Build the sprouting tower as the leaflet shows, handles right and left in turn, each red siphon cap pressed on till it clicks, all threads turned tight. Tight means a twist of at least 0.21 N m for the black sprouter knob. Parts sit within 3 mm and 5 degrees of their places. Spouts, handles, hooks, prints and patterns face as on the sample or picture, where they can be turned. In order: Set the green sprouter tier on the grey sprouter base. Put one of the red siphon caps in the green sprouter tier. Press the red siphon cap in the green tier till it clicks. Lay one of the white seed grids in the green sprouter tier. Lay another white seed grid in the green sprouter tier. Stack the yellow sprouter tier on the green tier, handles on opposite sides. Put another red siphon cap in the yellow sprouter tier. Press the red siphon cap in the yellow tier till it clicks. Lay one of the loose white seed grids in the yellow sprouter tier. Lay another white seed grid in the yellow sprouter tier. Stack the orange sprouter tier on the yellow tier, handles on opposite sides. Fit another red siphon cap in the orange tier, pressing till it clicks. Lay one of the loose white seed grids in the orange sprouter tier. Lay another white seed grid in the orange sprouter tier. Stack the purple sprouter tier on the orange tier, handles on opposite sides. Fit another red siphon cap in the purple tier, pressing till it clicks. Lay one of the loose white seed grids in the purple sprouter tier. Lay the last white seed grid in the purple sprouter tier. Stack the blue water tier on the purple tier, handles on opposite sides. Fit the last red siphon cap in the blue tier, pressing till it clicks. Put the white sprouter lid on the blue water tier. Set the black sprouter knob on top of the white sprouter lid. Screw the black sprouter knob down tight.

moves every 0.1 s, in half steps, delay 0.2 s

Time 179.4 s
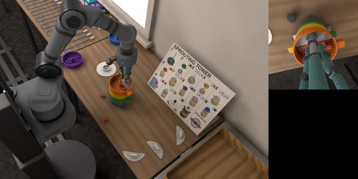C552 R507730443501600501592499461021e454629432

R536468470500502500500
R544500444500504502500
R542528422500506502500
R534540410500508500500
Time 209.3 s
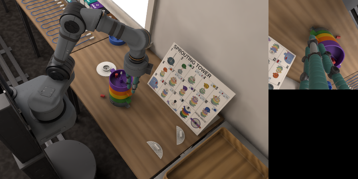C552 R516714412499600501422500438022e460626420

R548562428
R546564428
R546564430
R548564428
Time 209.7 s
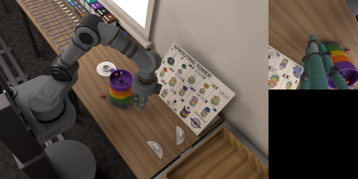C552 R527727396499600500421500438022e475631411

R548564430
R548566430500502498500
R546564432
R546562432
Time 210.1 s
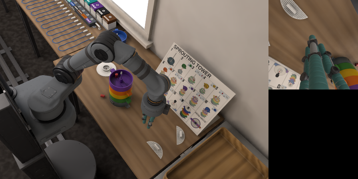C552 R537741381499600500421500438022e489640401

R540554442
R530540456
R520522476
R510508492
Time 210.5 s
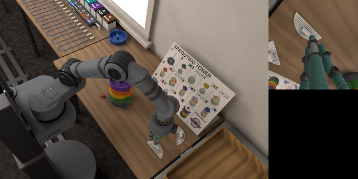C552 R546755366499600501421500439022e501651389

hold
hold
hold
R500518500500500500503
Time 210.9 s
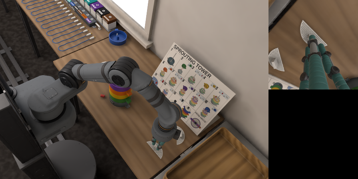C552 R548758363500600501421500439022e503653387

R498534500
R498540502
R500532502
R500518500
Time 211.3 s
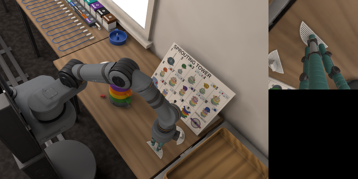C552 R548761363500600501421500439025e504655386

hold
hold
hold
R500500500500500500485
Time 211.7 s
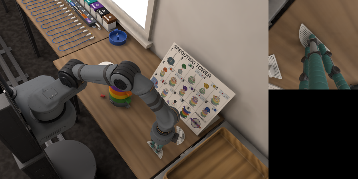C552 R548766363500600501421500439025e505658386

hold
hold
hold
hold
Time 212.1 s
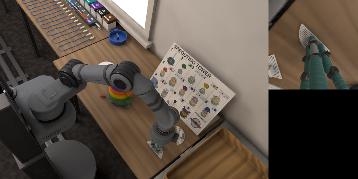C552 R548766363500600501421500439016e505658386

hold
R500496500500500500494
R500486502e490500508
R500474502500500500504e488488508
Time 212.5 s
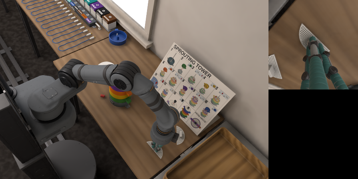C552 R548765363500600501421500439015e505658386

R500462500e492478504
R496450506e486470510
R492440522
R484436544
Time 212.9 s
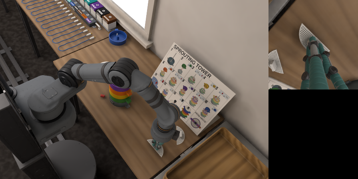C552 R548759363500600500421500439014e503655387

R478434566
R472436578
R468440582
R468442584
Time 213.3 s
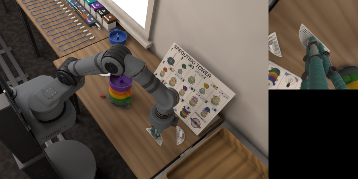C552 R544745374501600500421501439014e497646394

R470442586
R470442588
R468442586
R466444586
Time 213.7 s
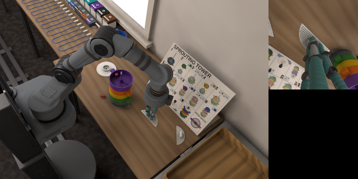C552 R538732392501600500421501439014e486637407

R464450588
R460456588
R456462590500502502500
R450472590
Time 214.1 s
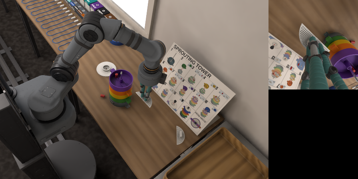C552 R530720411500600500421500439014e475631417

R444482588
R440494584
R436506580
R442514566
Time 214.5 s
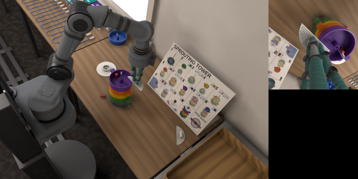C552 R519715430500600500420500440014e463627425

R456516546
R474512526
R490506510
hold
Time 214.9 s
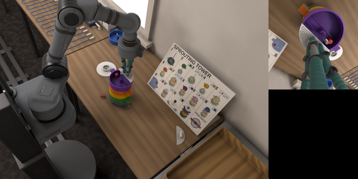C552 R508718443500600500420500440014e453626431

hold
R500510498
R500522498
R502530500
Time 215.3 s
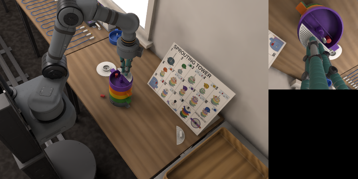C552 R507718443499600500420500440014e453626431

R502532502
R502532502
R500530500e504512504
R498522498
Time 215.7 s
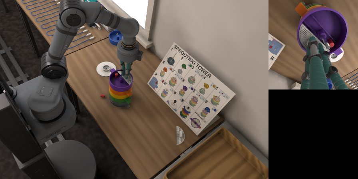C552 R507725443499600500420499440014e455627432

R498512498
R500506500
hold
hold
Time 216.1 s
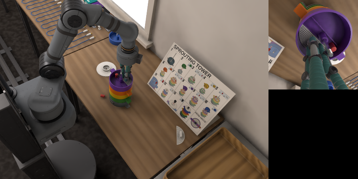C552 R507729443499600500420500440014e456629432

R500502500498500500510
R500502500498500500507
hold
hold
R500498500
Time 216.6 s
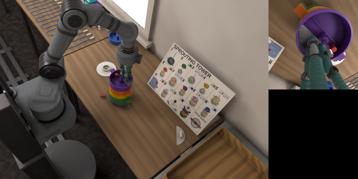C552 R507729443500600500420499440021e456629432

R500490500
R500482500
R500472500
R500462500
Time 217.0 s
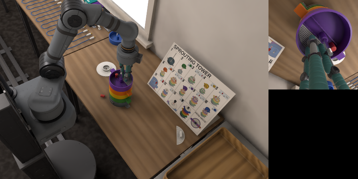C552 R507728443500600499420499440021e455628432

R500452500
R504450498
R524464480500488500500
R546484462502476502500
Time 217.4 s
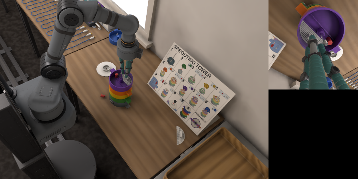C552 R507719443500600500420500440022e453627432

R564512448500468502500
R574534440500464500500
R574546438500460500500
R574546438500460500500
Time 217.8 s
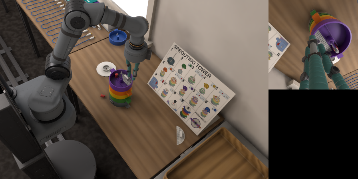C552 R518718435499600500433499426022e460627429

R576548438502460498500
R576548438502462498500
R574546438500460498500
R576546438500460498500
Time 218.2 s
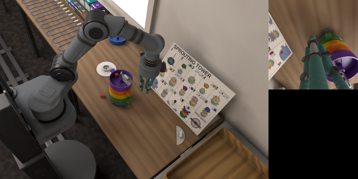C552 R534728421499600500457500410021e477632423

R576546438500462498500e570548464
R574548438500462498500e566548462
R574548440500460496500
R576548438502460496500
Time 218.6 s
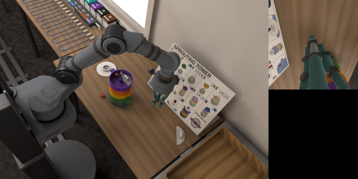C552 R550738408498600500485500401021e494641415

R576546436502460498500
R576546438500462498500
R576546440500462496500
R572544444500462496500
